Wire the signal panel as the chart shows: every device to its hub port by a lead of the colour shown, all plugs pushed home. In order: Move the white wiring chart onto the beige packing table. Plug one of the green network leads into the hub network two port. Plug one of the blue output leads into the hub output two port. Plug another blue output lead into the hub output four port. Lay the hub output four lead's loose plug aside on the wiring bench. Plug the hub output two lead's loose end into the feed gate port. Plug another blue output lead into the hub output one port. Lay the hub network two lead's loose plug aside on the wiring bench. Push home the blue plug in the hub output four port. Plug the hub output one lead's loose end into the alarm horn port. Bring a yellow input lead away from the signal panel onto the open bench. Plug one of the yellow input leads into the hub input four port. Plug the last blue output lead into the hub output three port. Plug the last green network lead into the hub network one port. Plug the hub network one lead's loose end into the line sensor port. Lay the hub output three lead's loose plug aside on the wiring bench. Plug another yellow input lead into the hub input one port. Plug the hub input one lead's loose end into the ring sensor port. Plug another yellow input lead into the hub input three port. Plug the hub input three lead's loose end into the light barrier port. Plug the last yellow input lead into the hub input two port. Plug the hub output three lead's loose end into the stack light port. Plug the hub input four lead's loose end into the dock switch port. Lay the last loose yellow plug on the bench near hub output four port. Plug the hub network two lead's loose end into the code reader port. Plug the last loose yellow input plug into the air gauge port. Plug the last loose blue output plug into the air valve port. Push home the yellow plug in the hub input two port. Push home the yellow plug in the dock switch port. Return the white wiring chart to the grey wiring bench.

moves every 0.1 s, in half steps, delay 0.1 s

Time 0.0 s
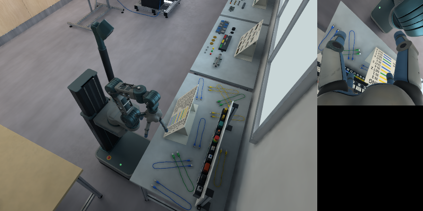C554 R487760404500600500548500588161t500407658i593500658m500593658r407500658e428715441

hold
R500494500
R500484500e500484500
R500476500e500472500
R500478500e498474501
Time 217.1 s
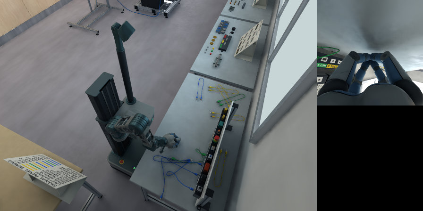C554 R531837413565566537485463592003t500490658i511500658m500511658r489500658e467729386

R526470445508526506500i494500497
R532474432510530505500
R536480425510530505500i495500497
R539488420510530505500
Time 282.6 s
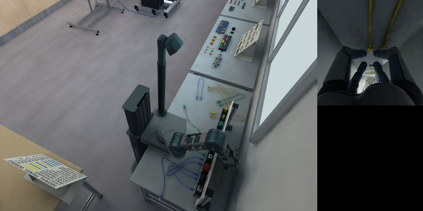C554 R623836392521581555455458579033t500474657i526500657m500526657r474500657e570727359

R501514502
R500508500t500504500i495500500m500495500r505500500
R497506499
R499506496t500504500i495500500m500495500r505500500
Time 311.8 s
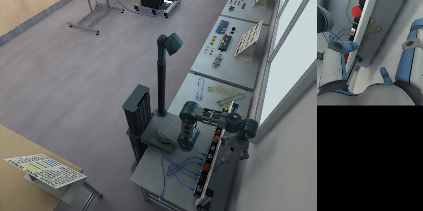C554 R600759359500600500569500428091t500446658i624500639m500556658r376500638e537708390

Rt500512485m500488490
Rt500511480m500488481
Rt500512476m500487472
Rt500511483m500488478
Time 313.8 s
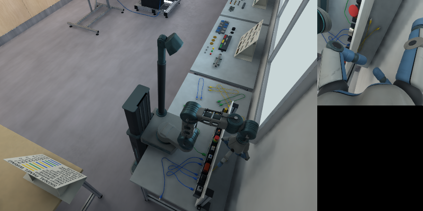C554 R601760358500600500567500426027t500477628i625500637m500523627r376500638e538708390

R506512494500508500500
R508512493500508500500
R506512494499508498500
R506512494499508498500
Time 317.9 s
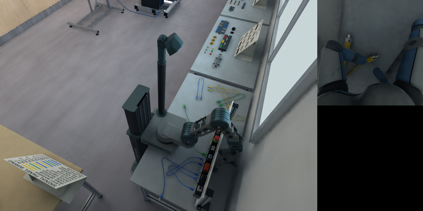C554 R617843376500600500566500425030t500476628i625500637m500524628r376500638e579718386

R498528501
R500520500
R500520500i498500502r502500502
R500522500i496500504
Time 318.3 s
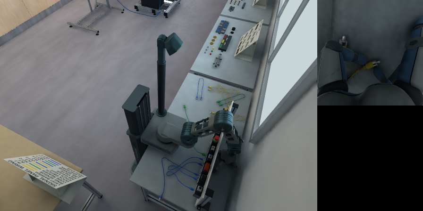C554 R617849376500600500567500425030t500476628i627500635m500524628r373500635e584721385

R498524501r504500504
R498526501r506500506
Rr509500509
Rt500505500i492500508m500495500r509500509
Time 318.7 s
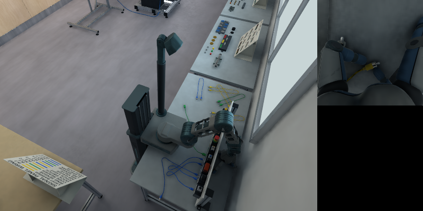C554 R618850376501600500566499425029t500476627i630500631m500524627r369500631e585721385

Ri493500507r508500508
Rt500505500m500495500r507500507
Rt500505500i493500507m500495500
Rt500505500m500495500
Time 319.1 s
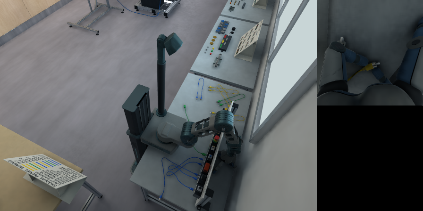C554 R618850376500600500566499425019t500481627i631500631m500519627r369500631e585721385

Rt500505500m500495500
Rt500505500m500495500r507500507
Rt500501499m500498499
Rt500502498i492500508m500496497r508500508
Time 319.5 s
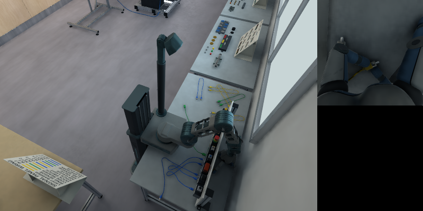C554 R618850376500600500566499425010t500486628i631500631m500515628r369500631e585721385

hold
hold
hold
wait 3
R497514499
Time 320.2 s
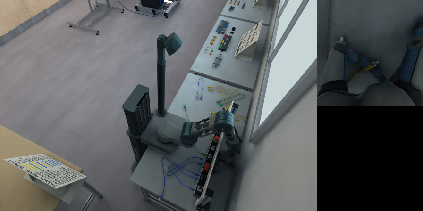C554 R618850376500600500566499425010t500486627i631500631m500515627r369500631e585721385

R497504499
R498498501
R498492501
R498486501i492500508r508500508
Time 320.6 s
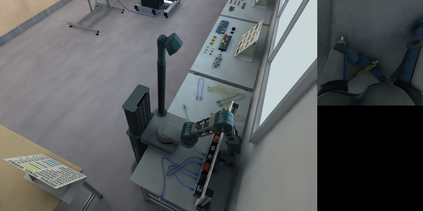C554 R618849376500600500566500425010t500486627i630500632m500514627r371500632e584721385

R498484501
R498482501i494500506r506500506
R500482500i493500506r507500506
R500488500
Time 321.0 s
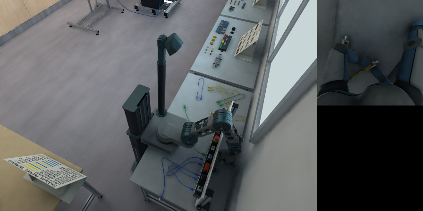C554 R617846376500600500567500425010t500486627i622500640m500514627r378500640e581719386

Ri493500505r507500505
Ri493500505r507500505
Ri493500505r507500505
R500498500i493500505r507500505
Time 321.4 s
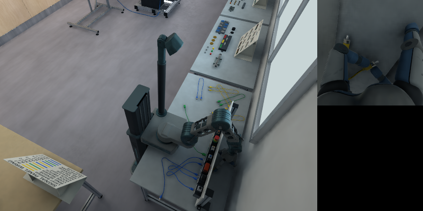C554 R617844376500600500567500425010t500486627i614500647m500514627r386500646e580718386

R500478500t500503498i493500505m500496497r507500505
R499456498i494500504r506500504
R497432497500504500500i497500502r503500502
R493416492500510500500
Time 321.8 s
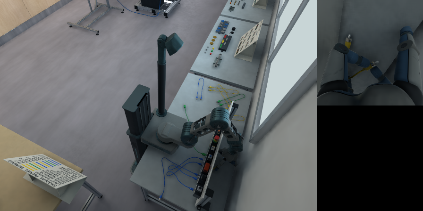C554 R617839376500600500567500425009t500486627i606500652m500514627r394500652e576716387

R488408483500512500500
R482408472501514502500
R473422450501512502500
R466438431501508502500
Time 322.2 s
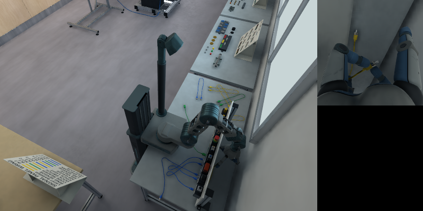C554 R615820372501600500560500420009t500487627i605500653m500514627r395500653e561710390

R463446422501506502500
R464444423e456496477
R473430446498502501500e458496487
R484414470498502501500e461496504
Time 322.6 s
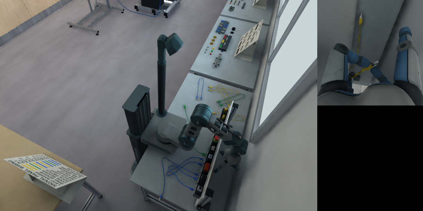C554 R607807357500600500557500418009t500487627i605500653m500514627r395500653e550708386

R492404490
R497400497
R500400500
R501400502499500498500
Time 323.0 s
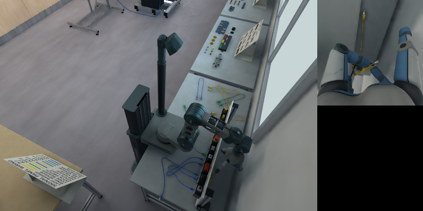C554 R605787353501600499556499417009t500487627i605500653m500514627r395500653e543708388

R503400501496500489500
R502402499492500477500
R502412499490498470500
R499426503489494468500
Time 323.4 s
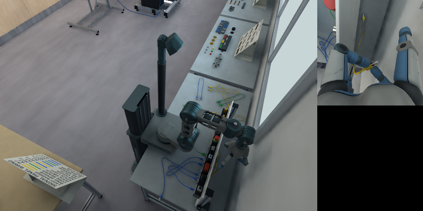C554 R605766353510599496556491417009t500487627i605500653m500514627r395500653e536708391

R499440503487490466500
R499448504486488465500
R499450504487488466500
R499448503485488467500
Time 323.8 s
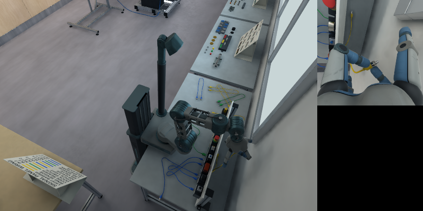C554 R605752353534593488556469423009t500487627i605500653m500514627r395500653e523710394

R499448503483490468500
R499446503483490468500
R498446501481488468500
R497446499480488471500
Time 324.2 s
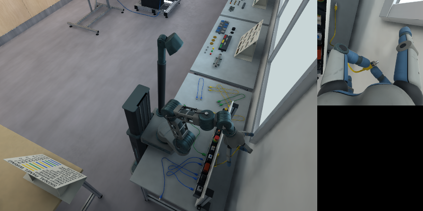C554 R606740353556580480552447432009t500487627i605500653m500514627r395500653e512714398

R501446502480490471500
R501446502479490469500
R498444501477490470500
R496440501477492470500
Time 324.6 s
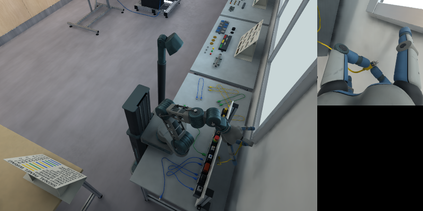C554 R606728353574562475543427446009t500487627i605500653m500514627r395500653e505718403

R499440503478494472500
R498438501478494472500
R498438501477494470500
R496436501475494470500
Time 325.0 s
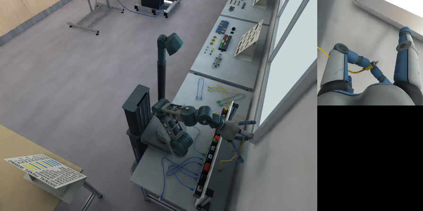C554 R606714353586540470528412462009t500487627i605500653m500514627r395500653e500723407

R496430501475496470500
R498422501477498470500
R496414501481500468500
R495408504481500468500
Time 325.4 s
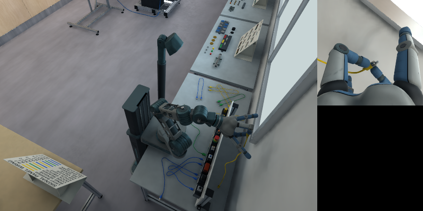C554 R606698353594515468508403479009t500487627i605500653m500514627r395500653e497725410

R495404504484500470500
R494402502484500472500
R494402502487500475500
R493402504487500475500
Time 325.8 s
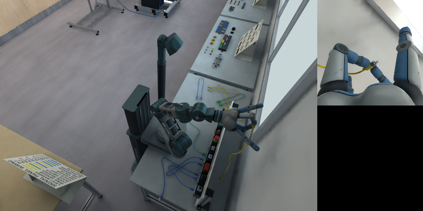C554 R605677354594491468487401491009t500487627i605500653m500514627r395500653e498725410

R493402504489500474500
R492404503492500475500
R491404503492500475500
R489402506492500475500
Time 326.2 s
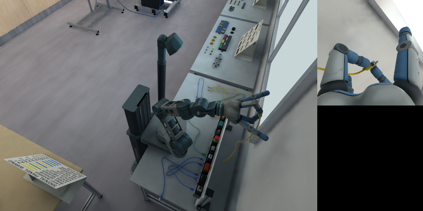C554 R603655355591472469470405499009t500487627i605500653m500514627r395500653e501721406

R487402506492500475500
R487404506492500477500
R487412504493500479500
R489424506494500481500
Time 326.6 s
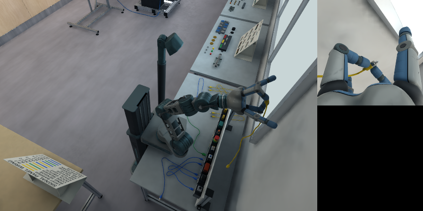C554 R600634356585455471454411504009t500487627i605500653m500514627r395500653e507717402

R492454503
R498484501498500494500
hold
hold
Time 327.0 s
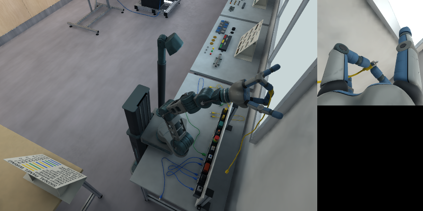C554 R598623357580447473447415507009t500487627i605500653m500514627r395500653e510714399

R500500500
hold
hold
hold
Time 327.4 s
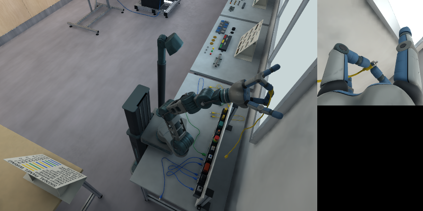C554 R598623357580447473446416507009t500487627i605500653m500514627r395500653e510714399

hold
hold
hold
hold
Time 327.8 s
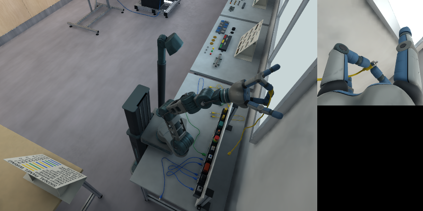C554 R598623357580447473446416507009t500487627i605500653m500514627r395500653e510714399

hold
hold
hold
hold
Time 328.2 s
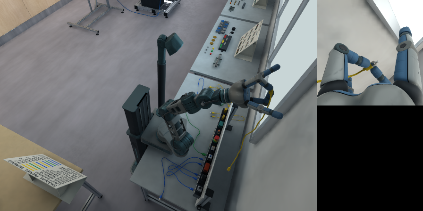C554 R598623357580447473446416507009t500487627i605500653m500514627r395500653e510714399

hold
hold
hold
hold
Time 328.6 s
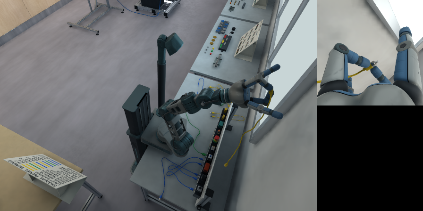C554 R598623357580447473446416507009t500487627i605500653m500514627r395500653e510714399

hold
hold
hold
hold
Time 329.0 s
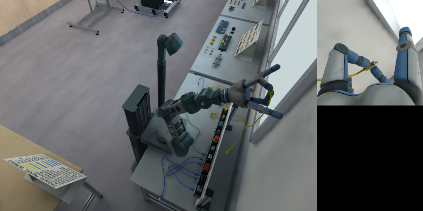C554 R598623357580447473446416507009t500487627i605500653m500514627r395500653e510714399

hold
hold
hold
hold
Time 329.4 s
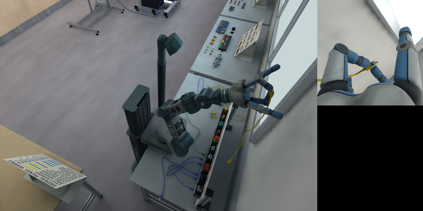C554 R598623357580447473446416507009t500487627i605500653m500514627r395500653e510714399

hold
hold
hold
hold
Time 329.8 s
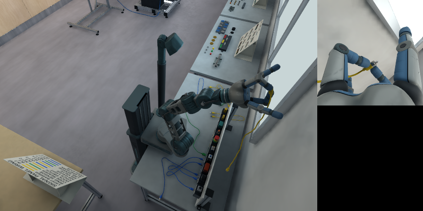C554 R598623357580447473446416507009t500487627i605500653m500514627r395500653e510714399

hold
hold
B496500500
B488500500
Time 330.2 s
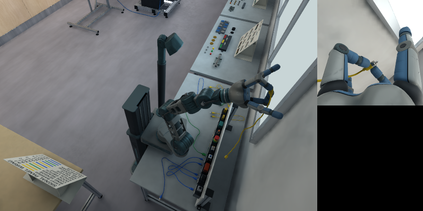C554 R598623357580447473446416507009t500487627i605500653m500514627r395500653e510714399

B479500500
B470500500
B461500501
B453500501
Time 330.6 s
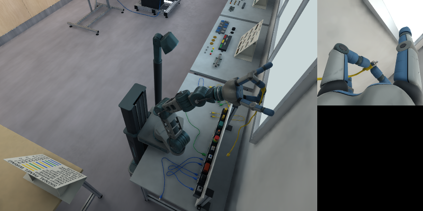C554 R591623361580447473446416507009t500487627i605500653m500514627r395500653e502714403

B446500501
B441500501
B437500501
B434500500
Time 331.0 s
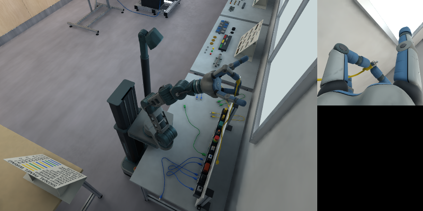C554 R570623371580447473446416507009t500487627i605500653m500514627r395500653e481714413

B432500500
B433500501
B435500501
B437500501
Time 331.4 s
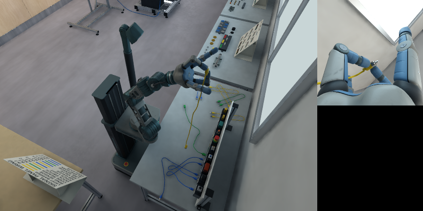C554 R543623384580447473446416507009t500487627i605500653m500514627r395500653e455714425

B442500501
B448500501
B455500500
B462500500
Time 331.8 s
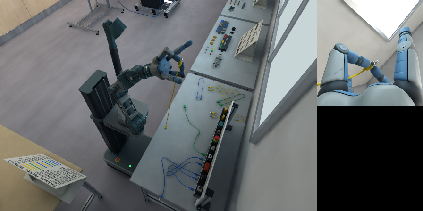C554 R520623395580447473446416506009t500487627i605500653m500514627r395500653e432714436

B471500500
B480500500
B490500500
hold
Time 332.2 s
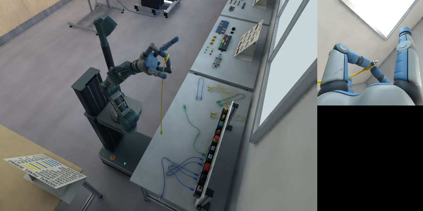C554 R507623401580447473446416506009t500487627i605500653m500514627r395500653e419714442

hold
hold
hold
hold
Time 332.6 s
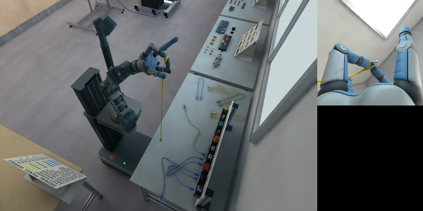C554 R507623401580447473446416506009t500487627i605500653m500514627r395500653e419714442

hold
hold
hold
hold
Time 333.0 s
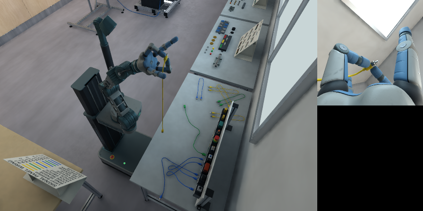C554 R507623401580447473446416506009t500487627i605500653m500514627r395500653e419714442

hold
hold
hold
hold
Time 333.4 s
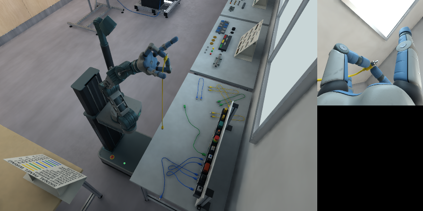C554 R507623401580447473446416506009t500487627i605500653m500514627r395500653e419714442

hold
hold
hold
hold
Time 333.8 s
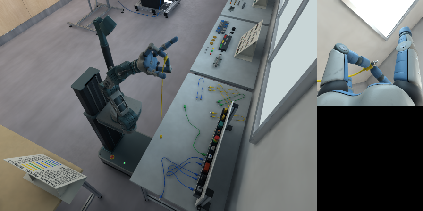C554 R507623401580447473446416506009t500487627i605500653m500514627r395500653e419714442

hold
hold
hold
hold
